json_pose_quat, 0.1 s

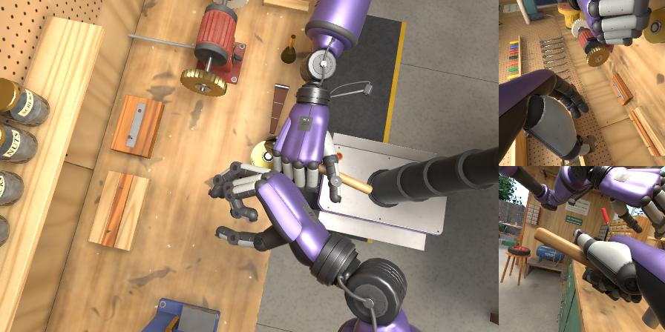R 524 176 162, -28 60 -75, 26 80 54, 0, tips 111 169 137, 39 75 129, 8 76 123, -21 73 113, -50 77 108. L 743 299 378, 84 27 -48, -29 96 1, 60, tips 27 -38 217, 41 -124 219, 11 -125 219, -17 -70 116, -38 -68 104. Camera 689 295 1077, 3 -15 -99, -98 -21 0
{"right": {"position": [0.524, 0.176, 0.162], "rotation": [0.177, -0.081, -0.932, -0.307], "gripper": 0.000, "thumb": [0.111, 0.169, 0.137], "index": [0.039, 0.075, 0.129], "middle": [0.008, 0.076, 0.123], "ring": [-0.021, 0.073, 0.113], "little": [-0.050, 0.077, 0.108]}, "left": {"position": [0.743, 0.299, 0.378], "rotation": [0.504, -0.124, 0.851, 0.082], "gripper": 0.060, "thumb": [0.027, -0.038, 0.217], "index": [0.041, -0.124, 0.219], "middle": [0.011, -0.125, 0.219], "ring": [-0.017, -0.070, 0.116], "little": [-0.038, -0.068, 0.104]}}

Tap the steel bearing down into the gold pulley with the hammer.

{"right": {"position": [0.526, 0.176, 0.088], "rotation": [0.269, -0.147, -0.906, -0.290], "thumb": [0.113, 0.167, 0.139], "index": [0.038, 0.076, 0.125], "middle": [0.009, 0.079, 0.120], "ring": [-0.021, 0.075, 0.111]}, "left": {"position": [0.744, 0.299, 0.378], "middle": [0.011, -0.124, 0.219], "little": [-0.037, -0.068, 0.104]}}
